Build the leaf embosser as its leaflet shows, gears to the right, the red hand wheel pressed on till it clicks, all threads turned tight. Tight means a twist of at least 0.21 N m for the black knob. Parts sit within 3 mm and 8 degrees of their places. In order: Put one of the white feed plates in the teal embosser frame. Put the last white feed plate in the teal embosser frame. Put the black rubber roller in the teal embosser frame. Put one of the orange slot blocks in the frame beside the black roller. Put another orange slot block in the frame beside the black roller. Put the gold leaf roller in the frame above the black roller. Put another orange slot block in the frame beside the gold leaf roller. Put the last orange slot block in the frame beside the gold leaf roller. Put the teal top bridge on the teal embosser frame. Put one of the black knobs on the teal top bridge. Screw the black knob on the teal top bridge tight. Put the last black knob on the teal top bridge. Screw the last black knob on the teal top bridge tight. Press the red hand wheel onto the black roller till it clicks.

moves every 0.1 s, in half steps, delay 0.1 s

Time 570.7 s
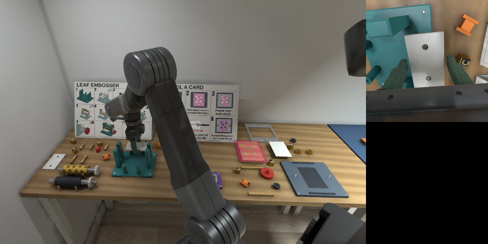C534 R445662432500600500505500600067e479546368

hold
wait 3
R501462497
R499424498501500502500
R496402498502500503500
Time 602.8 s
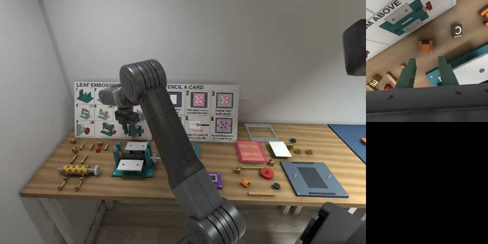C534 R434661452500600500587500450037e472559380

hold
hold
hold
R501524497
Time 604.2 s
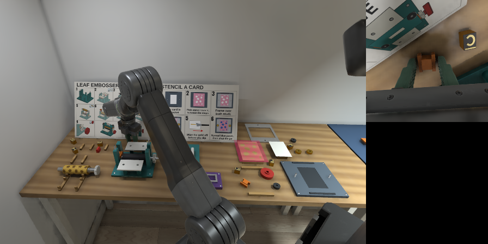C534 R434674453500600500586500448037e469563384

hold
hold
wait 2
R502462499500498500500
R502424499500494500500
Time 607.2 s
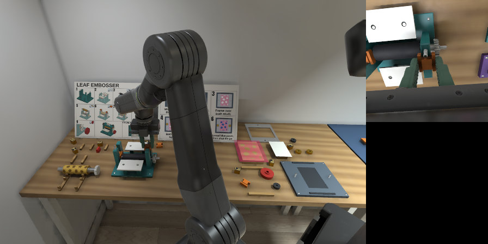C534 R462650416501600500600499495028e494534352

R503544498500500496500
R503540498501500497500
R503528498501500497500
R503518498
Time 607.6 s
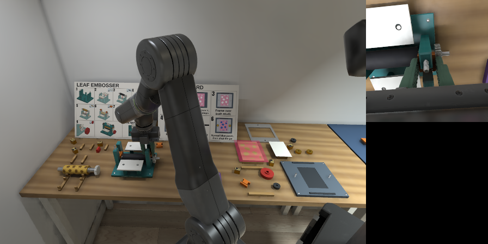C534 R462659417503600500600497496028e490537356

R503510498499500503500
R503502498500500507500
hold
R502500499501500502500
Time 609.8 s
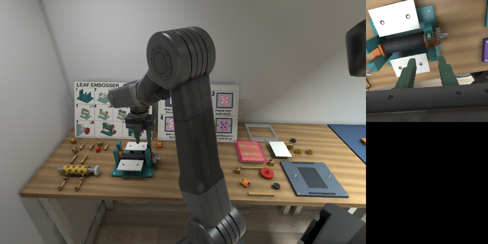C534 R458639411500600500598500481037e498531344

R445508442500538500500
R443508443498538501500
R438510451498538501500
R434512463500536500500
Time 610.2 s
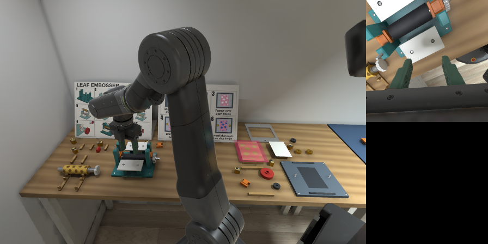C534 R443641397500600500587500450050e493531339

R427514483500536500500
R425512503499538503500
R430512523499538503500
R434512537500536500500
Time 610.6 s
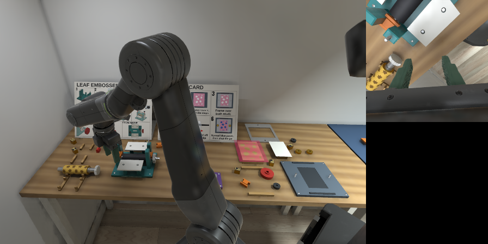C534 R427644395500600500569500427050e482536343

R434512541500536500500
R432512538501538502500
R429510530501538502500
R426512520501536502500
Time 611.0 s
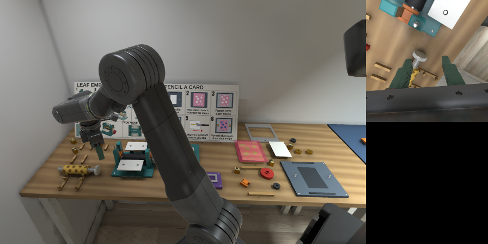C534 R412646404501600500545500411050e469543350

R424512510501536502500
R425512498500536500500
R425516491501536502500
R428522489501536502500
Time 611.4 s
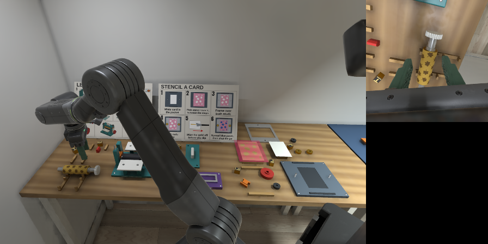C534 R394649405501600500518500402050e458552352

R450528490501532502500
R473532493501524502500
R489520497499514503500
hold
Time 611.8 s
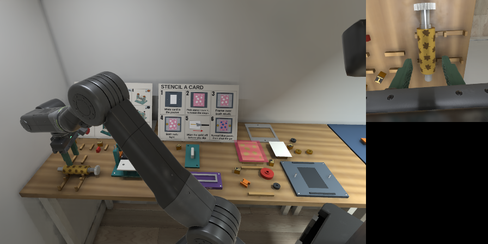C534 R385655404500600500498500400050e452557353

R504498500500500500500
R504498500
R503502501
R503524501
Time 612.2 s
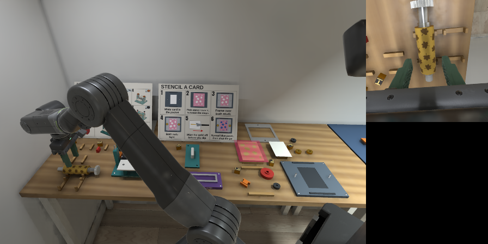C534 R384656404500600500496500400050e451558353

R504544500
R503548501
R503542501
R503538498
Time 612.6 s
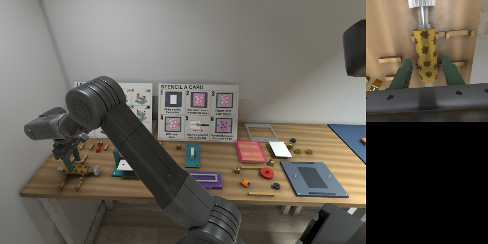C534 R384665404500600500496500400050e448562355

R502530499
R502516499
R503504501
hold
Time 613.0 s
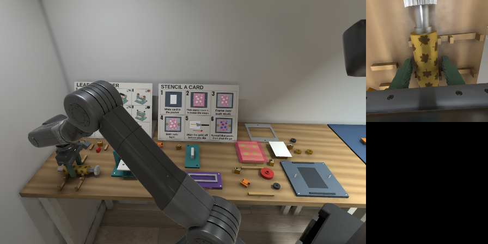C534 R384671404500600500496500400050e447563356

R502498499500500500477
R502498499
hold
hold
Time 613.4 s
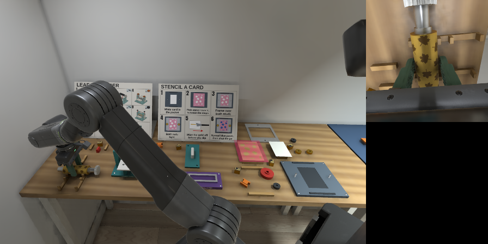C534 R384671404500600500496500400038e446563356

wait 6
R503498501
hold
hold
R503462501
R503426501
R504398500501500502500
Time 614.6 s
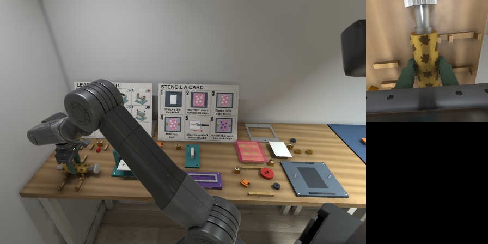C534 R384664404500600500496500400038e449560354

R504390500499500503500
R504386500
R510390501501500502500
R530402508501500502500
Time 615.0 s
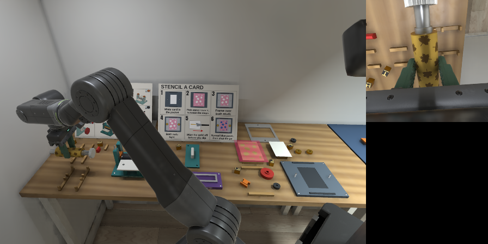C534 R385643404499600500496500400038e455554352

R555418511499500503500
R580454518
R598486521501500502500
R607502523
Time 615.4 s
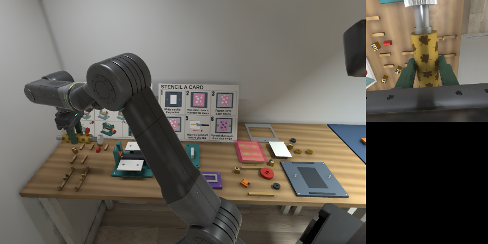C534 R399630407497600500496500400038e466545350

R608502522
R607502523498500501500
R604504522499500503500
R604504522
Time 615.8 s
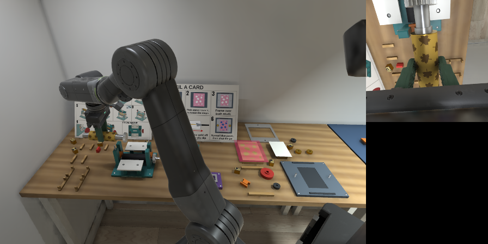C534 R425632413495600500496500400038e484537349

R603508521
R586528516501500502500
R565546512
R535550507
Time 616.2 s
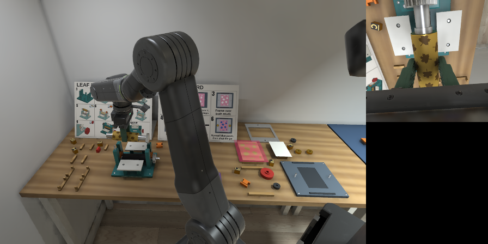C534 R442637417494600500496500400038e491534348

R512544500
R501524497
hold
hold
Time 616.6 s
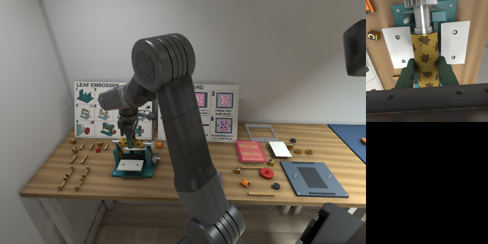C534 R445645417494600500496500400038e489535351

hold
R502496499
R502502499
R501512497
R501514497499502498500
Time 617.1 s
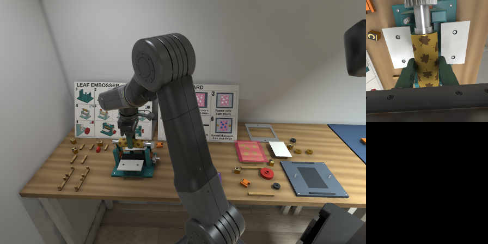C534 R445646417494600501496500400038e489536352

R505506497
R506502499500500500500
R504506500
R502518499
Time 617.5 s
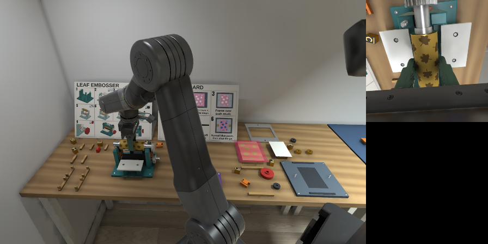C534 R445648417494600500495500400038e488536353

R499530498500500496500
R499530498
R499522498501500497500
R502512499
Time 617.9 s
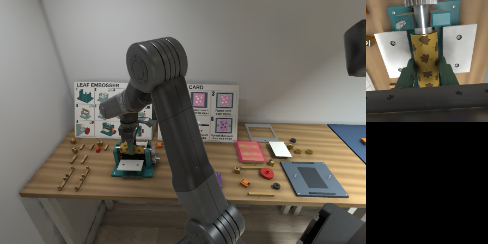C534 R445655417497600500496500400038e484539356

R504504500
R506498499501500497500
R503500498500500496500
R503502498499500494500
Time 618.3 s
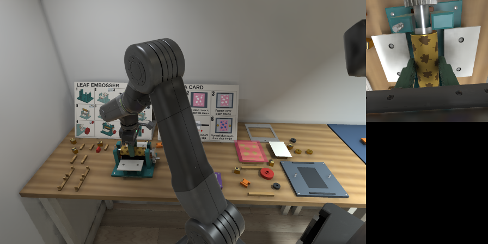C534 R445657417498600500496500400038e484539356

hold
hold
R502502499502500499510
R502502499502500499509
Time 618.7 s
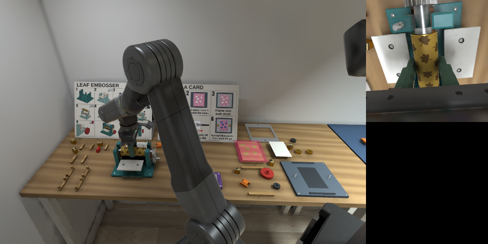C534 R445657417500600500496500400038e483539357

hold
hold
hold
hold
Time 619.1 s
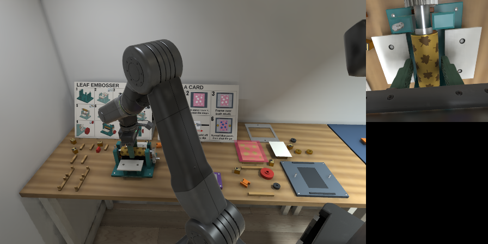C534 R445657417501600500496501400047e483540357

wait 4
R501498497
hold
hold
hold
R502466496
R502430496
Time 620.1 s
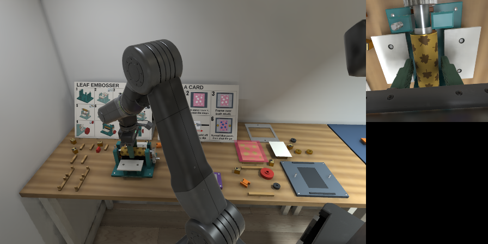C534 R445655417501600500496500400047e484539355

R502408499
R506406506498498501491
R524430530498494501500
R545464557500494500500
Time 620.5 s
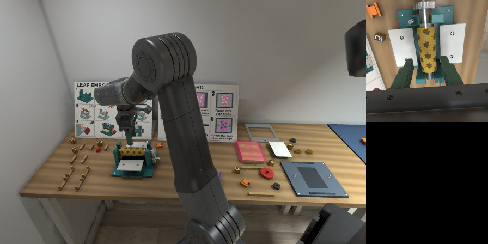C534 R447636420500600500498500400047e491535350

R558496575499494498500
R561514580499494498500
R561520580500494500500
R562522577
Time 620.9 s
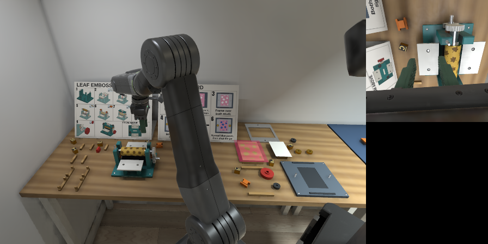C534 R460638437500600499503499400038e492538361

R556540567503496501500
R543560553502494499500
R526580531502494499500
R509590511502494499500
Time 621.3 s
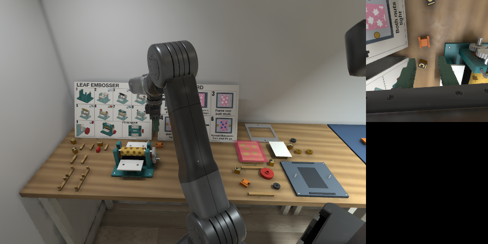C534 R470651449500600499506499400038e492544373

R502574499
R500552496501496502500
R500526496501498502500
hold
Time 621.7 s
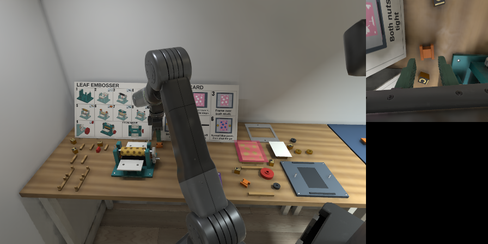C534 R470663450500600500509500400038e489548378

hold
hold
hold
R502524499
R502548499
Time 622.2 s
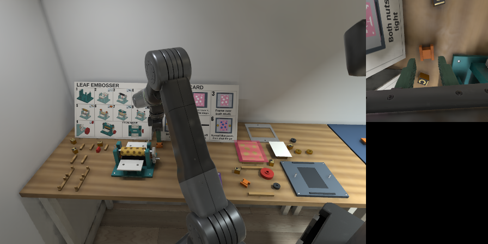C534 R470663449500600500509500400038e489548378

R502548499
R501534497
R501518497
hold
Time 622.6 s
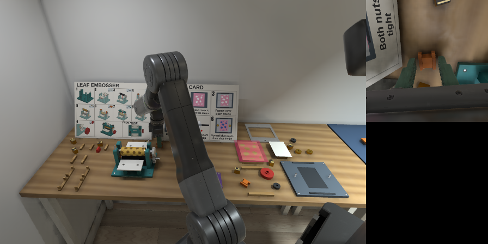C534 R470673450500600500509500400038e487553383

hold
R499498498500500500481
hold
hold
hold
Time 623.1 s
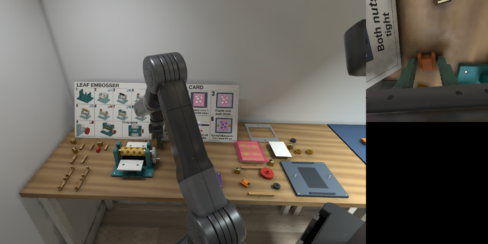C534 R470674450500600500509500400038e487553383

hold
hold
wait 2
R502470499500496500500
R502442499500488500500
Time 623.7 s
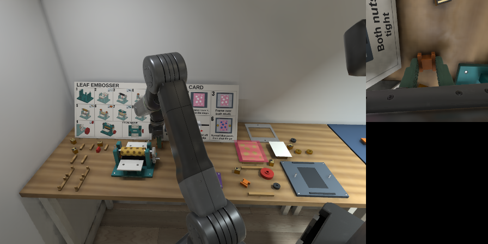C534 R470673450500600500509500400028e487552382

R501430497500478500500
R500432496500468500500
R497432495500464500500
R494434494500464500500
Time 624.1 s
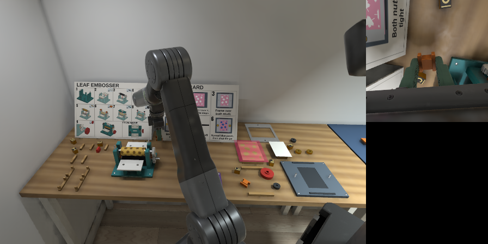C534 R470658449500600500528500404028e491546375

R485440486500464500500
R473446479500464500500
R461458470500464500500
R453472463500466500500
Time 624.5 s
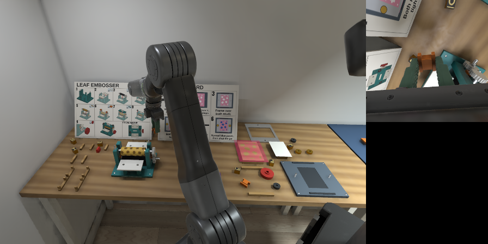C534 R465646446500600500554500416028e491542368

R451480460500466500500
R451482460500464500500
R450484458500464500500
R450484458500464500500
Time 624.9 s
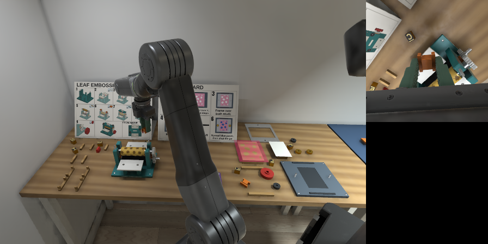C534 R454641438500600500575500433028e488540362

R450484458498464501500
R451484460498464501500
R449484461500464500500
R448484459500464500500
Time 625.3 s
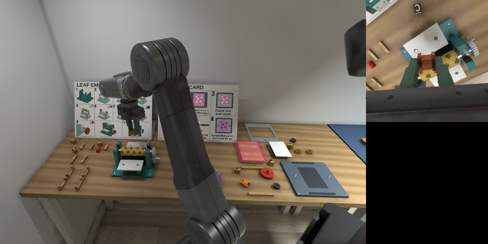C534 R444639430500600500589500453028e486539358

R450484458500464500500
R452486461500466500500
R457502467498466501500
R468522473498466501500
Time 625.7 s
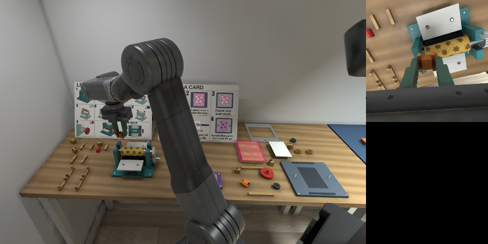C534 R431636420501600500598499483028e482539353

R484536484501478502500
R497538495
R502524499
R502508499500500500500
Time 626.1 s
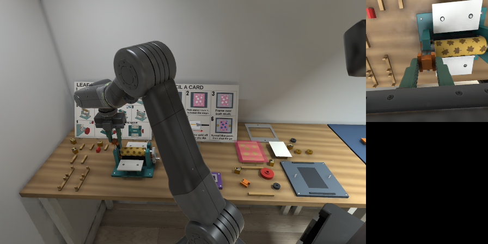C534 R428643418500600500600500496028e479540354

hold
hold
R502506499
R502512499
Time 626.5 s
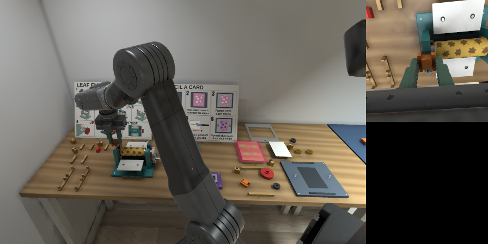C534 R428644418500600500600500496028e478540354

R502516499
R502516499499500503500
R500516500500500504500
R500514500501500506500
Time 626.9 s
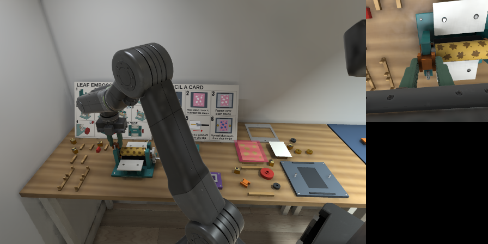C534 R428648418499600500600501496028e478541355

R499512498500500504500
R499510498
R499508498501500497500
R500502500500500493500
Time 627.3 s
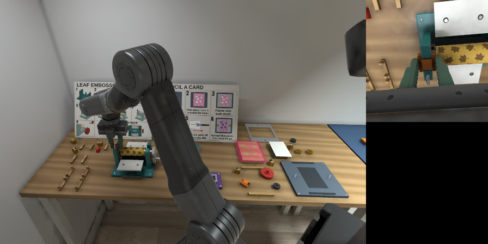C534 R428650418498600500600502496028e477542356

hold
hold
hold
R501500497500500500510
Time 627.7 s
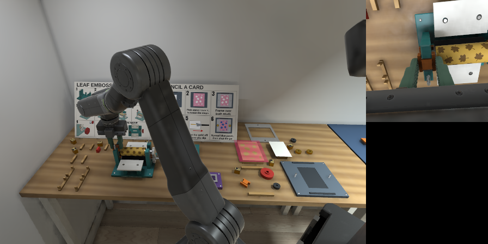C534 R428650418500600500600500496028e476542356

R501500497500500500509
hold
hold
hold
hold
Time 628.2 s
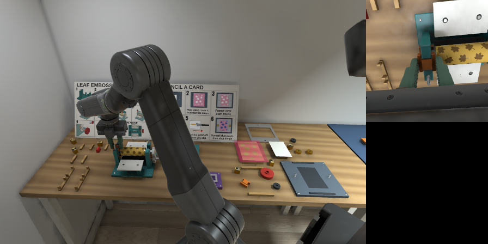C534 R428650418500600500600500496028e476542356

hold
R502500499
hold
hold
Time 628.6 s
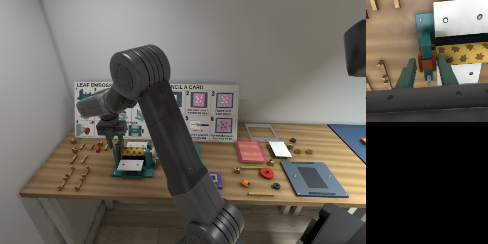C534 R428651418500600500600500496037e476542356

hold
R502464499
R503428498500498500500
R524414493500490500500
R547424489500484500500
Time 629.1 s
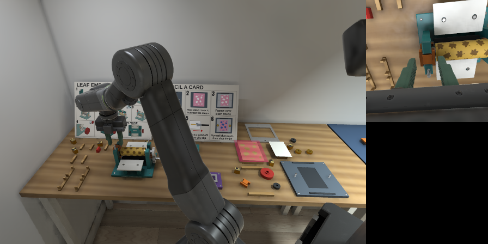C534 R428641418500600500600500498037e481539352

R576458483500484500500
R597494480500484500500
R605512477500482500500
R607518476500482500500
